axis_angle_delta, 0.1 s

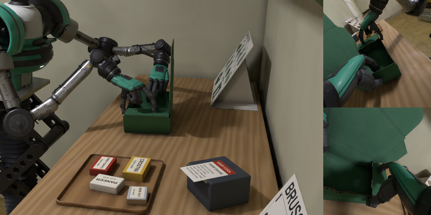R 490 -107 77, 22 -6 -97, 96 -16 23, 96, tips 16 -9 122, 23 106 124, 6 106 125, -10 40 66, -21 39 59. L 495 97 54, -14 -14 -98, -14 98 -12, 16, tips 16 -30 123, 23 -60 124, 7 -61 125, -10 -43 58, -22 -41 54. Base. Camera 770 -1414 533, -14 94 -32, 99 16 2

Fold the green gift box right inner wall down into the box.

right position: 0.1 0.0 -0.7; rotation: 0.14 0.97 -0.22 1.5; gripper: 8.5; thumb: 0.0 -0.1 0.1; index: 0.0 0.0 0.0; middle: -0.1 -1.2 0.2; ring: 0.0 0.0 0.0; little: 0.0 0.0 0.0
left position: 0.2 0.2 -1.9; rotation: 0.92 0.39 0.00 5.1; gripper: 0.0; thumb: 0.1 -1.2 -0.3; index: 0.0 0.3 -0.1; middle: -0.1 0.9 -0.3; ring: 0.0 0.1 0.1; little: 0.0 0.0 -0.1
base: 0.0 0.0 0.0
